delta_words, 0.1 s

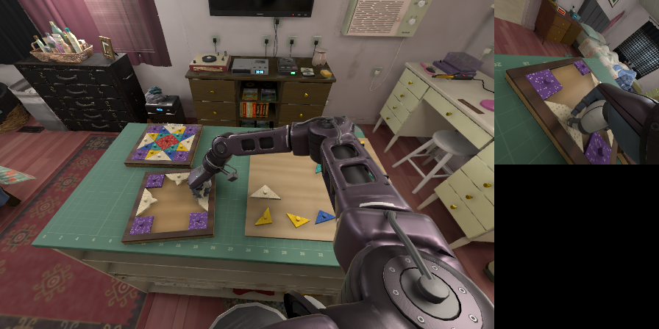R -144 533 353, 0 100 0, -94 0 -33, 0, tips 13 33 104, 14 49 106, 6 37 59, -8 34 53, -18 34 47. Base. Head -28 48. Camera 1422, 0 74 67, 100 0 0

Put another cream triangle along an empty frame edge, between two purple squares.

R right 1 tipaway 0t500499500i500501500m500500501r500500500l500500500 B500500500
